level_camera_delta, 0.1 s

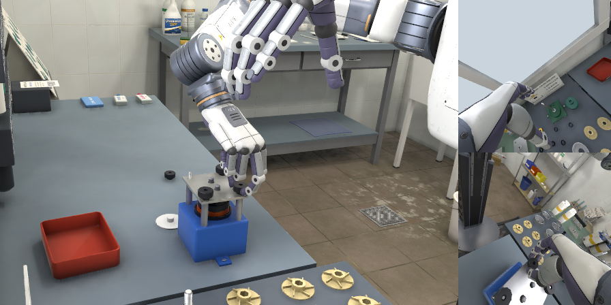R 42 366 753, -1 100 0, 72 0 -69, 18, tips 15 32 124, 24 64 125, 6 66 125, -10 40 65, -21 39 58. L 64 114 477, 0 100 0, 92 0 40, 96, tips 15 12 123, 21 -106 124, 4 -106 125, -13 -107 122, -28 -104 102. Base. Camera 505, 2 38 92, 100 -6 0

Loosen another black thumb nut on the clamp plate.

R500500499501440499484t501512496i499491497m500492497r500500498l501500498 L500500499500500500500 B500500500
